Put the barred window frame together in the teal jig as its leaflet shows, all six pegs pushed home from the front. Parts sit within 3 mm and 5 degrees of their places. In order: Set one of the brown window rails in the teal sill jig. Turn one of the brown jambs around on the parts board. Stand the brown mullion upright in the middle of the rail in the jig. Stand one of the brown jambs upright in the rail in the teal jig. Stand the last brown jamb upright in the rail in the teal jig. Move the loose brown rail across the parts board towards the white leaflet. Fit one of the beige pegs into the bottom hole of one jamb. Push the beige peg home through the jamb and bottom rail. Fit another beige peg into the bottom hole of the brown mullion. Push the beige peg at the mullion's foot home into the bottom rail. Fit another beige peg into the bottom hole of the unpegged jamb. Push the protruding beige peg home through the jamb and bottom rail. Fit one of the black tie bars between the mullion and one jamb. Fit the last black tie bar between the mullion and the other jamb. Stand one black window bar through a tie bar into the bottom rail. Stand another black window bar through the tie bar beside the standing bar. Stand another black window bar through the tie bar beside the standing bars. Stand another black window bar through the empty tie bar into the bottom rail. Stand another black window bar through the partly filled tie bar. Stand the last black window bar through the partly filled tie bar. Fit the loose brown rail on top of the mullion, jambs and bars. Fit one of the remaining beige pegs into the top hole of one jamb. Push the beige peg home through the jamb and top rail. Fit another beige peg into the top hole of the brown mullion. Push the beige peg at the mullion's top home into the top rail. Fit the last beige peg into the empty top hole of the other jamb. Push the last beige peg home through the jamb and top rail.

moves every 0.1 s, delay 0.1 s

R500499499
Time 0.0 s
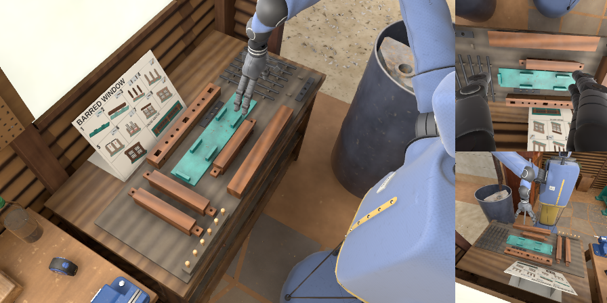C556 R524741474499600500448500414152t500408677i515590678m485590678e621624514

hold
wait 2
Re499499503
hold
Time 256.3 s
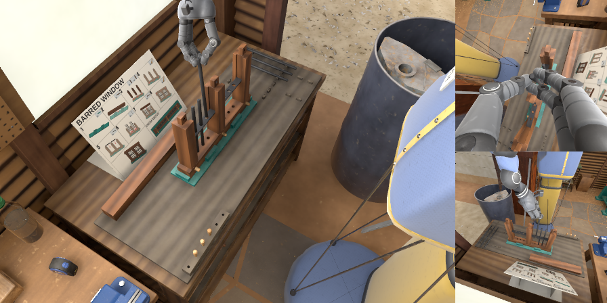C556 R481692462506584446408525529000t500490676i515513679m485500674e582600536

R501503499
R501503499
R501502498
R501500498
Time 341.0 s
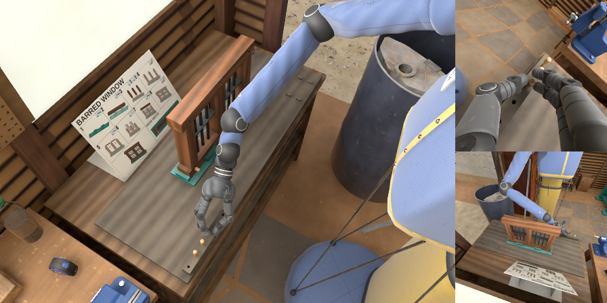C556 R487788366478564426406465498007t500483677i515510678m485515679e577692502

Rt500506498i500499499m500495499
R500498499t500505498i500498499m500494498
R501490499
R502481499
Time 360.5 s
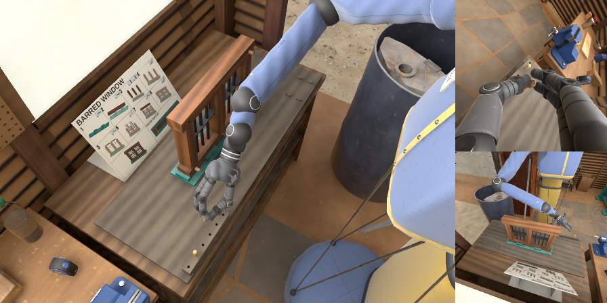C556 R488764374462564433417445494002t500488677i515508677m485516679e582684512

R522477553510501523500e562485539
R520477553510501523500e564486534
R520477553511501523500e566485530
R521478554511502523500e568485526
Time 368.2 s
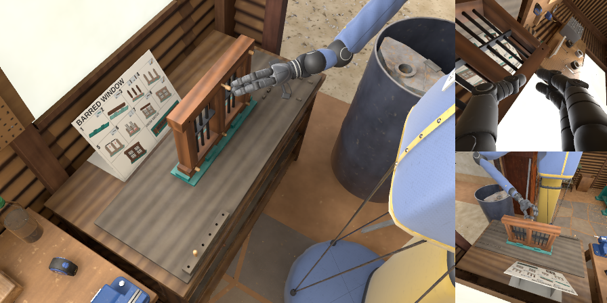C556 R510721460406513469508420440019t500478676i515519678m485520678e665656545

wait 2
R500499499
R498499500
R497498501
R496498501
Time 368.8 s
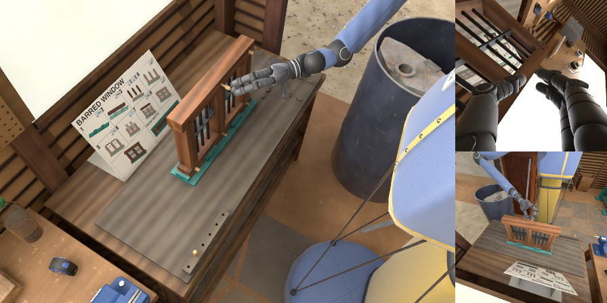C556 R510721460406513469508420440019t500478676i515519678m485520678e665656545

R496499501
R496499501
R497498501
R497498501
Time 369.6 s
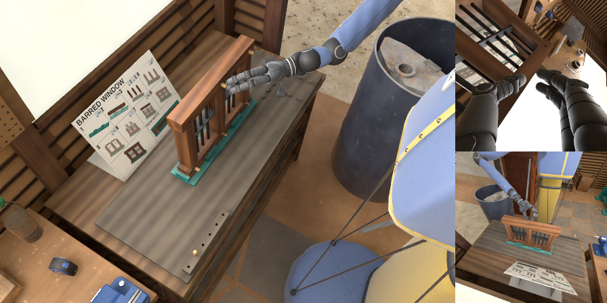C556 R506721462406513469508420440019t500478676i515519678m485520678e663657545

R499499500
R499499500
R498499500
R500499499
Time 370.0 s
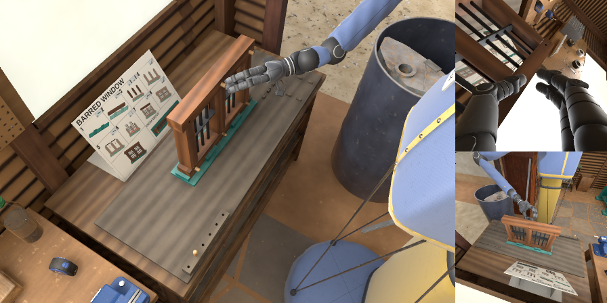C556 R505721463406513469508420440018t500479676i515519678m485520678e663657545

hold
Rt500498501
hold
hold
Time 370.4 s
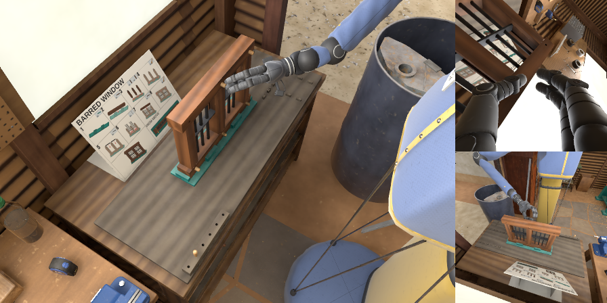C556 R505721463406513469508420440018t500480676i515519678m485520678e663657545

hold
R501498498t500497501
R502498498
R503499497
R509499492
R513501485499500499500
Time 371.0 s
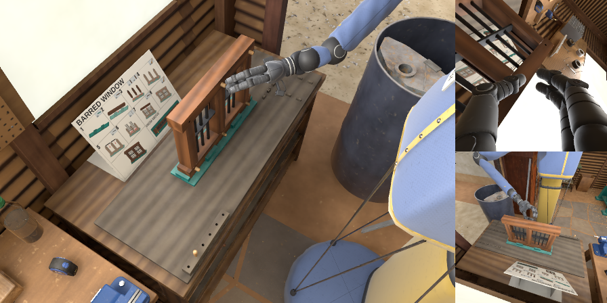C556 R506721463406513469508420440020t500478677i515519678m485520678e663657545

R509507473495498493500t500501499
R500515461492497487500
R490521452489496483500
R484525447487496480500e461514497
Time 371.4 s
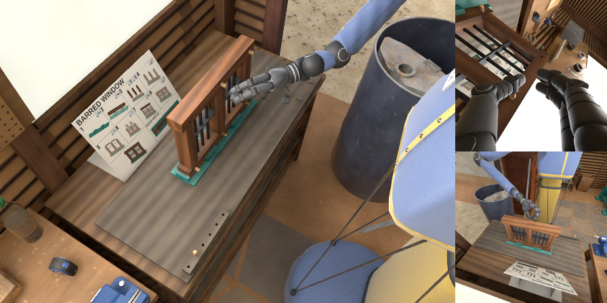C556 R509725452408520466501416446020t500478677i515519678m485520678e661659544

R482527446486496478500e454513496
R482526447486496477500e451513493
R483526446487497476500e448514491
R483526447488497476500e444513488
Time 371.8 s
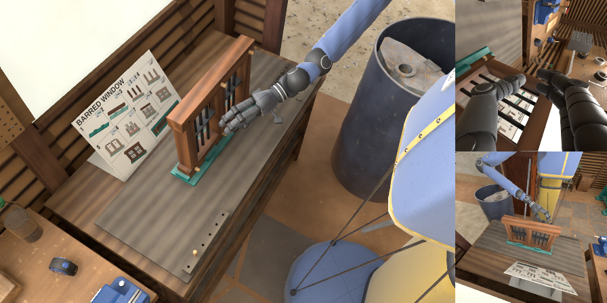C556 R501738429419539455476409465020t500478676i515519678m485520678e642667541

R483527447488497476500e441513484
R482527447488498476500e439513480
R482527447489499476500e439514476
R481527447489499475500e439514471
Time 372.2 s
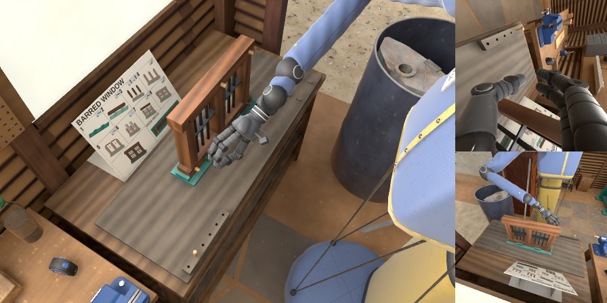C556 R494751406437554444447418481020t500478676i515519678m485520678e616675533

R481526447490499475500e440515466
R482527447490499475500e442515462
R482527447491500476500e444515458
R482526449492500477500e448515455
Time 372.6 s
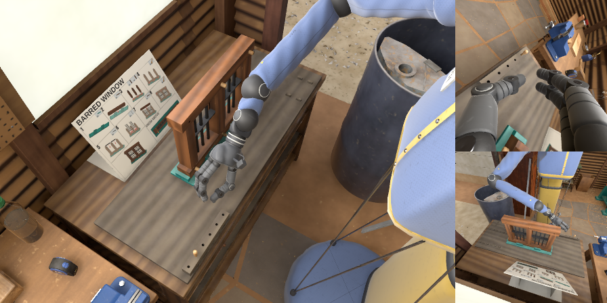C556 R486764382460563433420440493020t500478676i515519678m485520678e590682518

R485525455494500482500e459516457
R488523463497500488500e471515464
R493517474e481511474
R496512482500500498500
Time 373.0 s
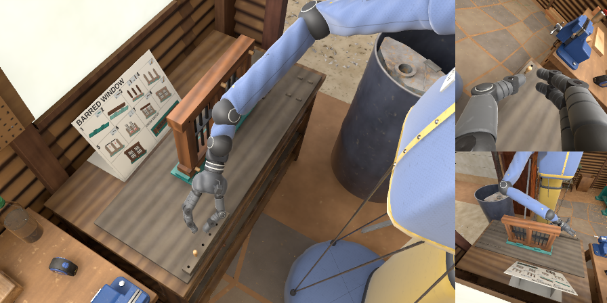C556 R479776363477564427407464497020t500478676i515519678m485520678e572690500

R498506491
hold
hold
hold
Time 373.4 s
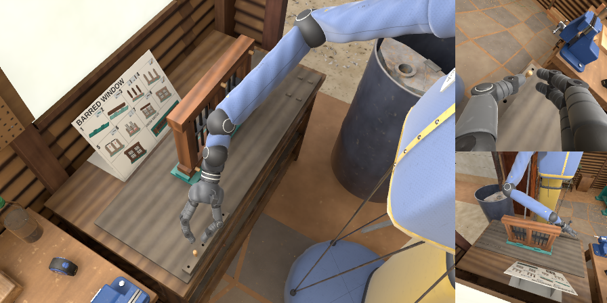C556 R478779358478564427406465497020t500478676i515519678m485520678e569692495

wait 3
R500504493
R499509487
R498514482
R497515481
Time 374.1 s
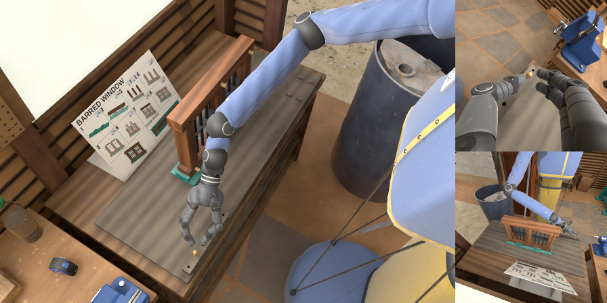C556 R478782355478564427406465497020t500478676i515519678m485520678e568693493

R497512483
R498508488
R500504494
hold
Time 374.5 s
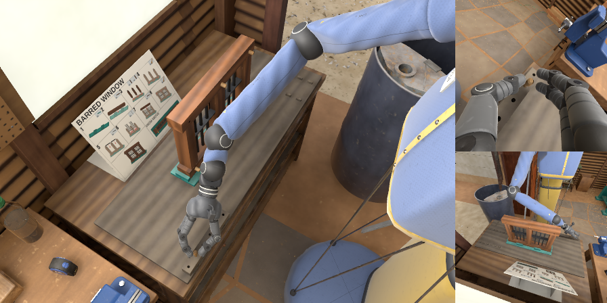C556 R476787349478565427406466497020t500478676i515519678m485520678e566697486

hold
R500499499
hold
hold
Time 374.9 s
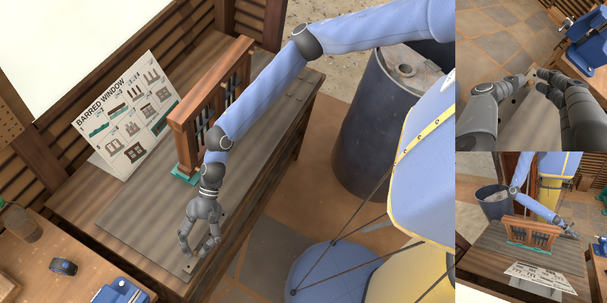C556 R476788349478565427406465497020t500478676i515519678m485520678e566698486

hold
R500499499
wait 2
Rt500503500i500496500m500496500
Rt500504500i500495500m500495500
Rt500504500i500495500m500495500
Rt500504500i500495500m500495500
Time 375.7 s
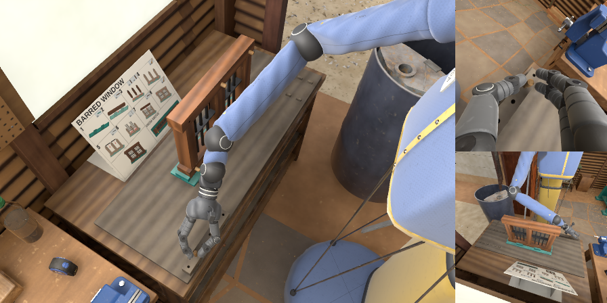C556 R476788349478565427406465497014t500480676i515517678m485518678e566697486

Rt500504500i500495500m500495500
Rt500504500i500495500m500495500
Rt500499500i500495500m500500499
Rt500501500i500499500m500497499
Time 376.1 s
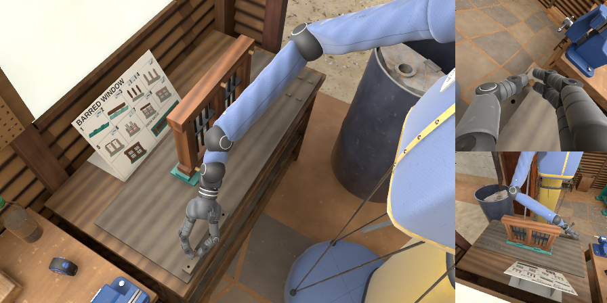C556 R476788349478565427406465497006t500484677i515511678m485514679e566697486

Rt500504498i500499499m500495498
Rt500505498
R500498499i500499499
R500491499e497494504
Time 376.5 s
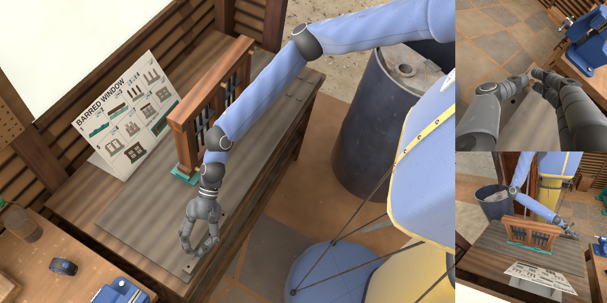C556 R476788349478565427406465497004t500484676i515509677m485513678e566697486

R500482499e496491507
R501476499e497490508
R501473500501500501500e498489509
R502468506502500505500e503486517
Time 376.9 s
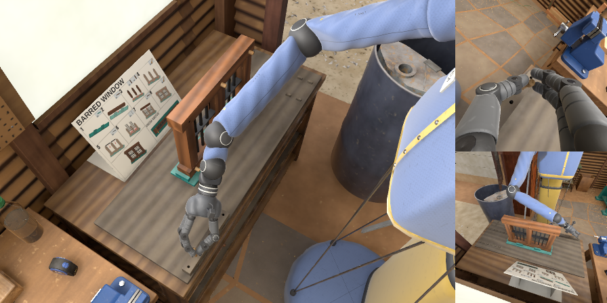C556 R476781349478565427406465498004t500484676i515508677m485513678e565695488

R505464514503500509500
R509466527506500517500
R512470537509500524500e535487543
R514472542511501526500e542488543
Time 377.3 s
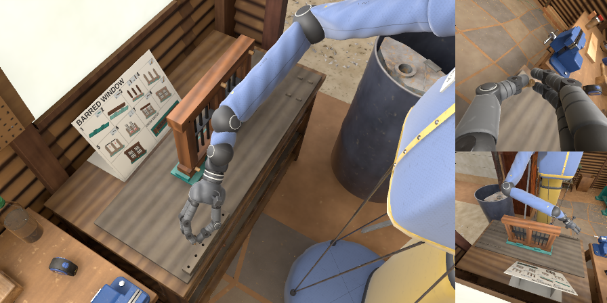C556 R477767356468565431413452495004t500485676i515508677m485513678e570689499

R513472543511501527500e546491539
R513474542512501527500e548494535
R513474542512501527500e550496531
R512473542513502527500e552498527
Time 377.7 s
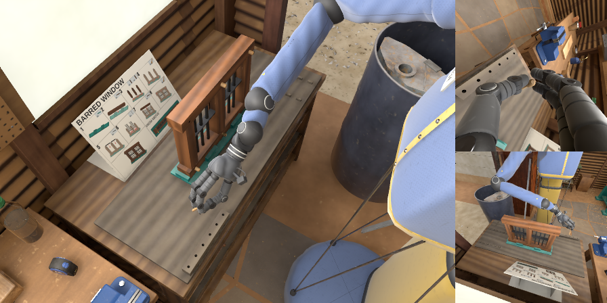C556 R482755375443558442437423485004t500485676i515508677m485513678e589684516

R513474543513503526500e553501522
R512474543514503526500e552503518
R512474543515504527500e551505514
R512474543515505526500e548505510
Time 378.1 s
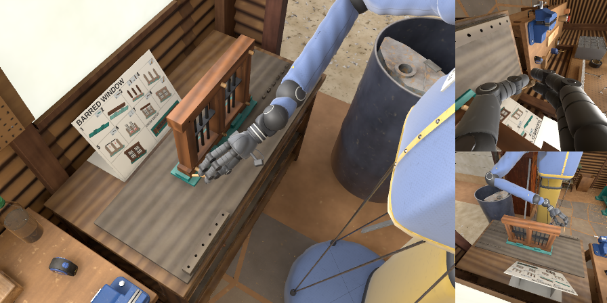C556 R487742395422543454469410468004t500485676i515508677m485513678e610683527

R511475541514505525500e544505507
R509478537513505522500e536505504
R507483531511505519500e528505502
R500493522507503513500
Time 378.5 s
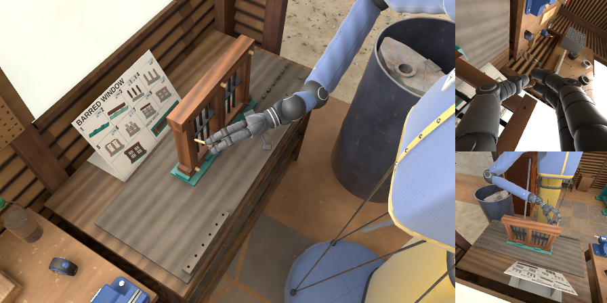C556 R492731413409522466497413450004t500485676i515508677m485513678e628684531

R494503514504502507500
R495504506
R499502501
hold
